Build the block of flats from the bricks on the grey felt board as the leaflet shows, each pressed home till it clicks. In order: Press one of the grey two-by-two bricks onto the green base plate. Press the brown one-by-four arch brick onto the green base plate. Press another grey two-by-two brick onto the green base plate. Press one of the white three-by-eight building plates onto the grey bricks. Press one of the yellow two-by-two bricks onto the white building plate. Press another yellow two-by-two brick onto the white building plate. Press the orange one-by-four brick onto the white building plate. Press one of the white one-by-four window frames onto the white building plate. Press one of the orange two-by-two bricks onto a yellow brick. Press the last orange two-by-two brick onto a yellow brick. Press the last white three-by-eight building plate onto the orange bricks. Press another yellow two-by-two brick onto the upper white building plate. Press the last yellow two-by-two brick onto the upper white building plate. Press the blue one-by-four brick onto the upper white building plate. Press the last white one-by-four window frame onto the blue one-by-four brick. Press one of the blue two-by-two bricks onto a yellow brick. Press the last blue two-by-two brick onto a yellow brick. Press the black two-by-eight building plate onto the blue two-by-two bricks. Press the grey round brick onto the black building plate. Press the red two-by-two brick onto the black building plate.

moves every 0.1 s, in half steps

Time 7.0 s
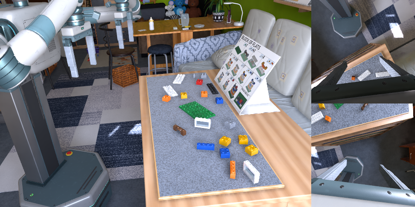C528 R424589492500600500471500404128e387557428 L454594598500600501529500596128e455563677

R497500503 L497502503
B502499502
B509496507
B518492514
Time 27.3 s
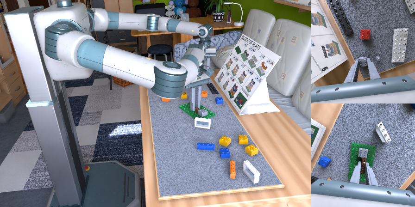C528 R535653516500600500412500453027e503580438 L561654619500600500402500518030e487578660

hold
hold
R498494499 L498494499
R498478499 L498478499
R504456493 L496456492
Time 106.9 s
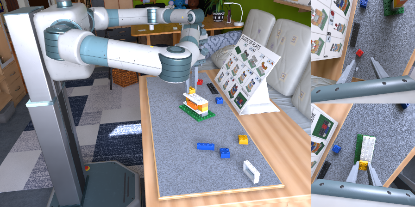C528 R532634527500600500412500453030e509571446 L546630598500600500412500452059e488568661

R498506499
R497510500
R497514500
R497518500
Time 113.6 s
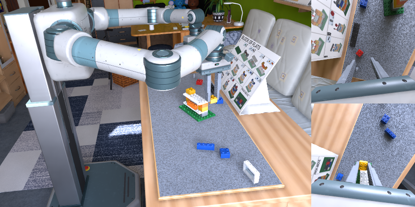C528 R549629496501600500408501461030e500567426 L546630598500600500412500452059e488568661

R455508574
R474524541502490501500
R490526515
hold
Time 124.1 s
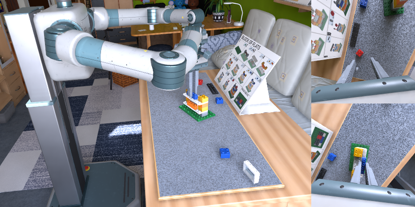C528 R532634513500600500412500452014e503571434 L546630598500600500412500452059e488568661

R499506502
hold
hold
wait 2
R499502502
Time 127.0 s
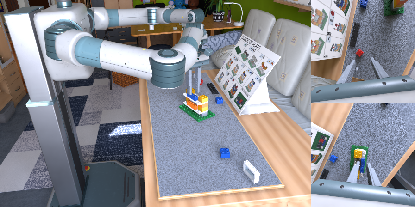C528 R533629509500600500409500458027e503569432 L546630598500600500412500452059e488568661

R543476375500550500500e456478425
R549496359500560500500
R549510359500568500500
R546514362497570500540
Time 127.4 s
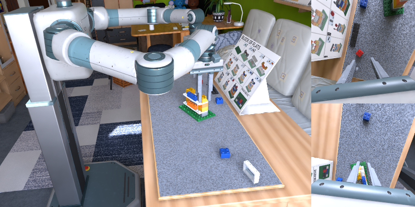C528 R542628486500600501400500492027e494567418 L546630598500600500412500452059e488568661

R545514366497570500540
R544512371498570499540
R545514374498572499527
R543514375498572499500
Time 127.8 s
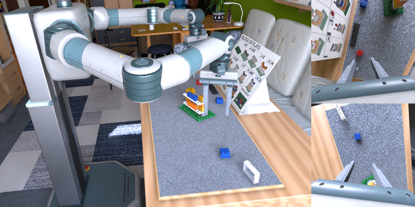C528 R550631463499600500406499534081e486567409 L546630598500600500412500452059e488568661

R543514375498570499500
R545512374498570499500
R546512372498570499500
R547512368498570499500
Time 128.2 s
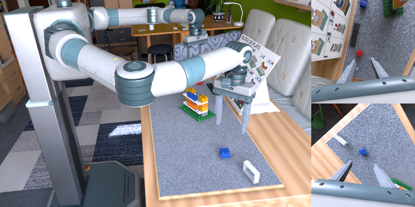C528 R558633441499600501429499570084e482568405 L546630598500600500412500452059e488568661

R548514363498570499500
R549514362498568499500
R546518369498560499500
R540524388497550497500
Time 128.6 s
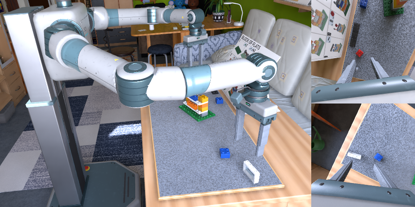C528 R567637418499600501461498592084e482569405 L546630597500600500412500452059e488568661

R527532424497532497500
R513536459497518497500
R506526487
hold
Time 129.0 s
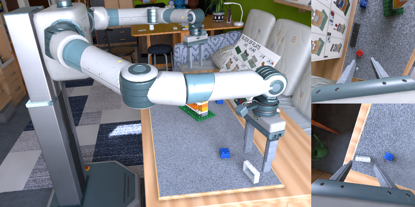C528 R570642410500600501472499596084e484571407 L546630597500600500412500452059e488568661

hold
R497498503
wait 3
R497496503
R496496505
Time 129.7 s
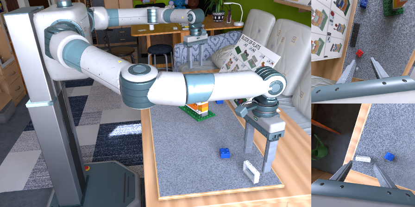C528 R570643410500600500472500596084e484571407 L546630598500600500412500452059e488568661

hold
hold
R497496503
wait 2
R485500496
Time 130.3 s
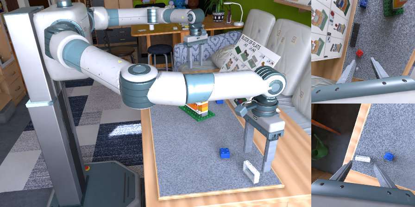C528 R570642410500600500472500596084e484571407 L546630598500600500412500452059e488568661

R476506488
R473520486e487504487
R479530491
R488532498
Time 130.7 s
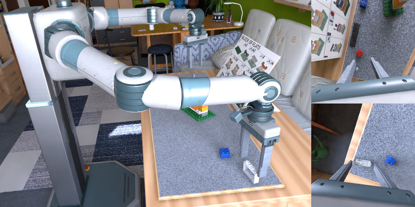C528 R566646408500600500472500596084e481571404 L546630597500600500412500452059e488568661

R496528502
R499516502
hold
hold
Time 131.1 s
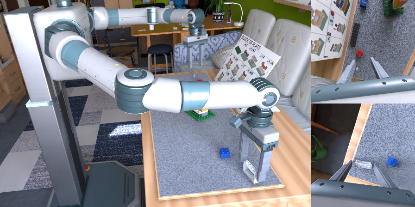C528 R566650408500600500472500596084e481573405 L546630598500600500412500452059e488568661

R496496502500500500460
R496496502500500500460
R497496503500500500460
R499498502500500500490
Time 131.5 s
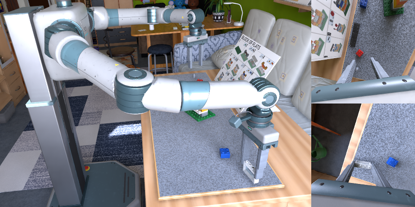C528 R566650408500600500472500596062e481573404 L546630598500600500412500452059e488568661

R499498502500500500490
R497496503500500500490
hold
hold
R497496500
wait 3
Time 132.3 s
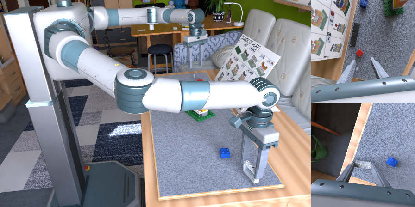C528 R566650408500600500472500596062e481573405 L546630598500600500412500452059e488568661

R497476503
R495452509
R488428537498498499500
R477420572500496500500
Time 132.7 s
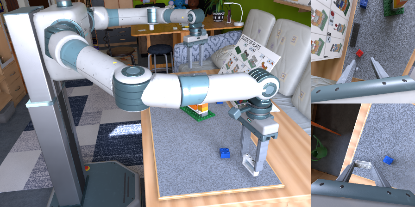C528 R565642411500600500471500596062e480571403 L546630597500600500412500452059e488568661

R466428610500494500500
R460444633502494501500
R457458646500492503500
R456466651502492501500
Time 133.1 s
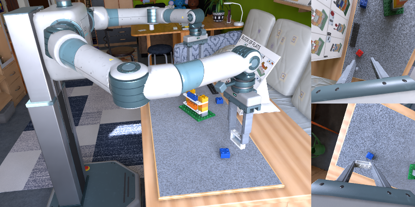C528 R559632433501600499467501595062e479567402 L546630598500600500412500452059e488568661

R455470652502492501500
R455470652502492501500
R453468651502490501500e545494543
R456468651502490501500e550492549
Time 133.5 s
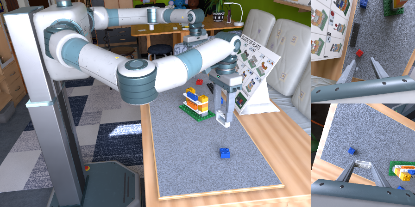C528 R552627458501600499463501593062e483567406 L546630598500600500412500452059e488568661

R456468651500490503500e555492559
R455470652500492503500e557492563
R456470651502492501500e559492570
R455470649502492501500e562496579
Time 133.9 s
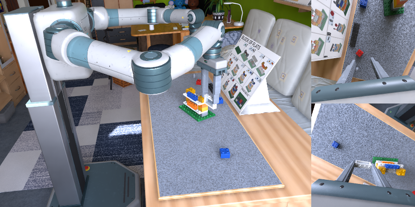C528 R545623484500600499458501591062e492565416 L546631598500600500412500452059e488568661

R456468648502490501500e562494588
R457470646502492501500
R460482633500492500500
R464496616
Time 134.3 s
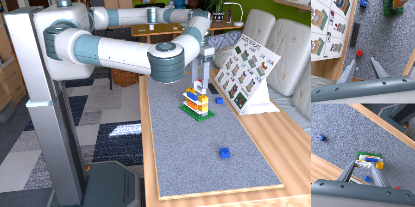C528 R538619508500600499454501589062e502564430 L546630598500600500412500452059e488568661

R475514578
R485528540
R494526513
hold
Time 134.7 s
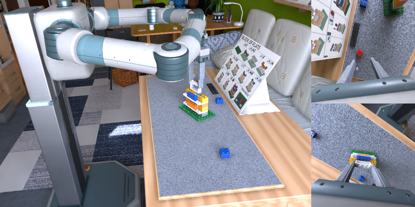C528 R536623516500600500453500588062e506566438 L546630598500600500412500452059e488568661

hold
hold
hold
hold
R497498497
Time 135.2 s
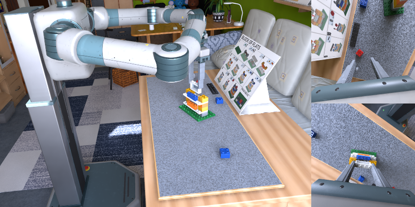C528 R536623516500600500453500588062e506567438 L546630598500600500412500452059e488568661

R498500496
hold
hold
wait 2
R497502500497498497500
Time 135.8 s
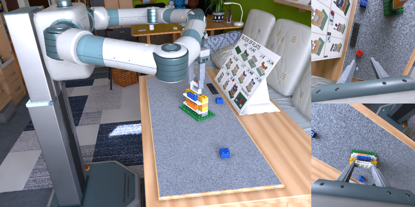C528 R536623516500600500453500588062e506567437 L546630598500600500412500452059e488568661

R494506501493498496500
R494510501491498495500
R496510502493500496500
R497508503495500496500
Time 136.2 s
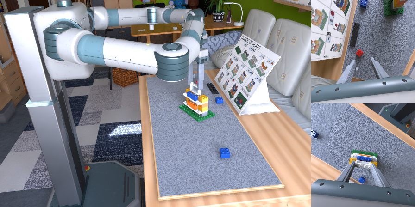C528 R535625516502600495452505588062e506567439 L546630598500600500412500452059e488568661

hold
R496502502
R496500502
R496500502502500501500
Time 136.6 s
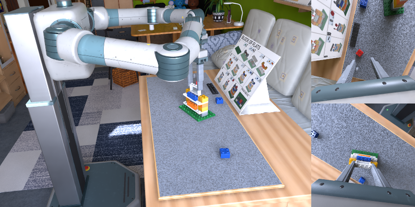C528 R535626516503600495452506588062e507567440 L546630598500600500412500452059e488568661

R497498500506500502500
R498500499509500505500
R500502497509500505500
R498504496507500504500
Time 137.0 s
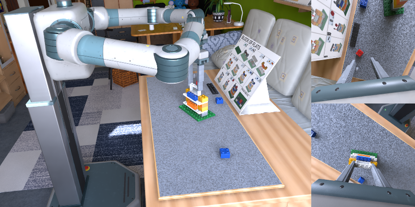C528 R535626516501600498452502588062e506568438 L546630598500600500412500452059e488568661

R497508497
R497510497
R496510499
R496510499
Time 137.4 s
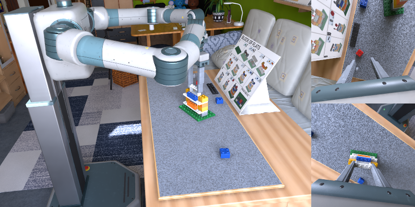C528 R535628516500600500452500588062e505569437 L546630598500600500412500452059e488568661

R497508500
R498506499
R498506499
hold
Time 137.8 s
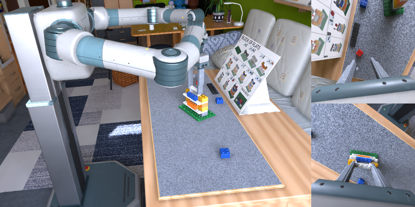C528 R535629516500600500452500588062e505570437 L546630598500600500412500452059e488568661

hold
hold
R497506500
R497512500
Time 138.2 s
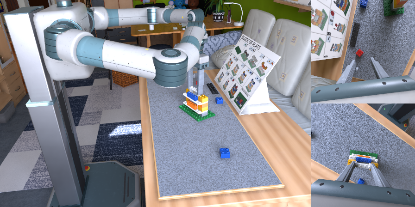C528 R535630516500600500452500588062e505571437 L546630598500600500412500452059e488568661

R497514500
R497518500
hold
hold
hold
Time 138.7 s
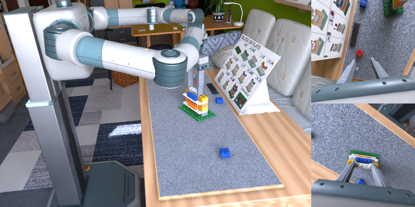C528 R535631516501600500452500588062e505571437 L546630598500600500412500452059e488568661

R498504499
R497498500
hold
R496498499500500500512
hold
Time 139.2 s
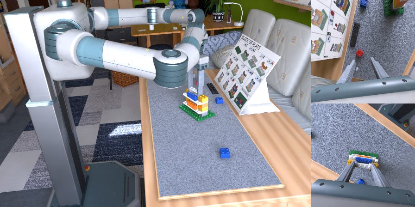C528 R535631516500600500452500588064e505571437 L546631598500600500412500452059e488568661

hold
hold
R500494500 L498500496500500500493
R500476500 L504502480500502500500
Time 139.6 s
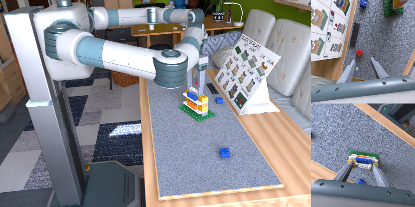C528 R535630516500600500452500588074e505571437 L546630598500600500412500452053e488568661

R501456493500498500500 L512506458500506500500
R506446461500490500500 L526512425500514500500
R514452421500480500500 L537518396500520500500
R523476381500468500500 L543522372501528498500
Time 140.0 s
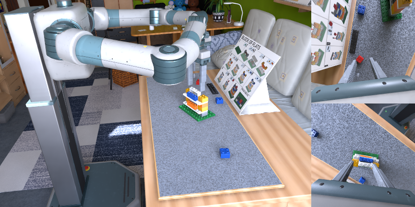C528 R536624513500600500450500586074e503567433 L549632590500600499410500456052e494569651

R524504361502456501500 L545522361501530498500
R526526353500448500500 L546522359501532498500
R527536354500444500477 L548524360500534500500
R529536355498440499500 L549524362500532497500
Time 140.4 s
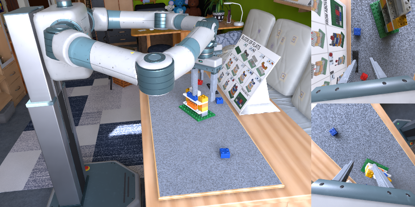C528 R541626486500600501426500567069e493567416 L558637563499600500403499475052e502570627

R527536357498438499500e441502433 L547524365500532497500
R527536357498438499500 L541526378500526497500
R526536355500440500500 L534530399500522497500
R527536357500442500500 L524536434
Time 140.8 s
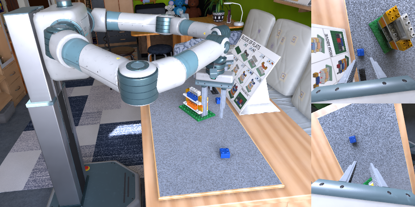C528 R546632461500600501407500536051e482568405 L566642541499600501400499492052e505571601

R526538361498446499500 L512538466
R522546379498454499500 L505528491
R518552403498464499500 L500514500498502499500
R511552439498478499500
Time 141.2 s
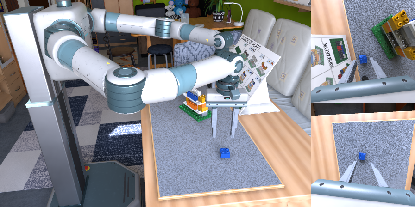C528 R551640439499600501400499508051e475570399 L568647537500600500400500495052e505573594

R504548470
R500530490
hold
hold
